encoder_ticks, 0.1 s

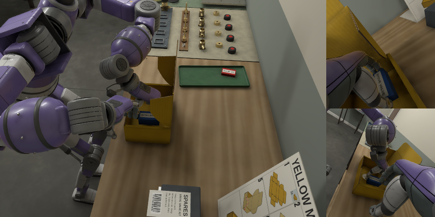R joints 142 105 -98 111 132 -82 -63, 342 -364 201, 5 17 -98, 31 93 18, 62, tips 15 9 124, 21 86 125, 4 85 125, -13 86 121. L joints 115 -16 -96 93 49 -99 109, 404 -214 78, 0 0 -100, -100 -2 0, 67, tips 16 -5 124, 24 -87 125, 6 -87 125, -10 -43 56. Torso joints 367. Base. Camera 504 -894 813, -5 70 -71, 100 9 1
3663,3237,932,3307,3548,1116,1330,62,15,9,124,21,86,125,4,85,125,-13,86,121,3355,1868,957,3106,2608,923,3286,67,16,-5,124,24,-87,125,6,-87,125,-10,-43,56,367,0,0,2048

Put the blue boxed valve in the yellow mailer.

3663,3237,934,3308,3549,1115,1331,62,15,9,124,21,86,125,5,86,125,-13,86,121,3272,1872,956,3091,2523,914,3261,52,16,-18,124,24,-79,125,6,-82,125,-10,-42,56,367,0,0,2048
